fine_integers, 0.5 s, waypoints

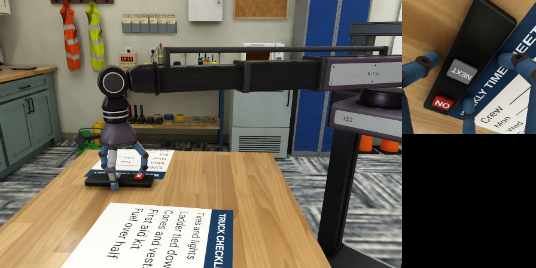R 819 -363 915, 0 0 -100, -73 -69 0, 85, tips 0 -51 147, 43 25 146, -43 25 146. Camera 1148 289 1260, -65 -69 -31, -73 68 1
81917,-36274,91493,-28822,12395,36,8480,0,-5103,14674,4306,2547,14614,-4346,2501,14646

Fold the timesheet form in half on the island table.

81919,-36278,94094,-28823,12361,28,8542,0,-5122,14660,4353,2560,14615,-4367,2561,14708
